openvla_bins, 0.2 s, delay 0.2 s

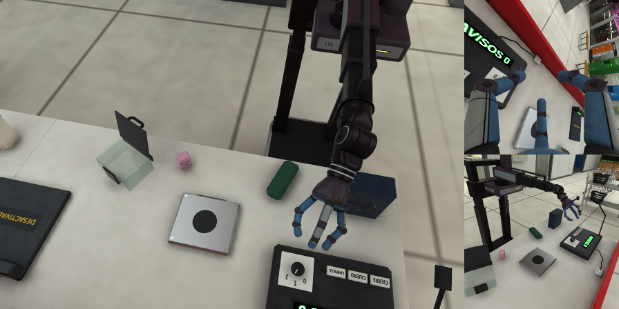R 186 195 699, -40 92 0, -89 -39 -26, 60, tips 0 -38 147, 33 19 146, -33 19 146. Camera 952, 0 -57 -82

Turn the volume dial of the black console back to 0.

128 137 141 128 128 128 107 128 128 128 128 128 128 128 128 128
